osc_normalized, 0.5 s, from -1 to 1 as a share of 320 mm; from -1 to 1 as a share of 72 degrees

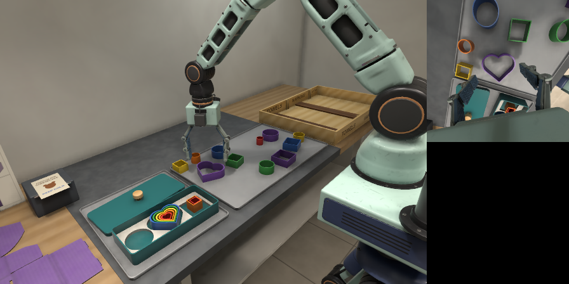R 518 106 77, -1 0 -100, -82 -57 1, 110. Base. Camera -110 632 535, 67 -60 -44, -68 -73 -6

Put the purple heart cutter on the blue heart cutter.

[0.014, -0.038, -0.030, 0.004, 0.003, -0.152, -0.60, 0.000, 0.000, 0.000]
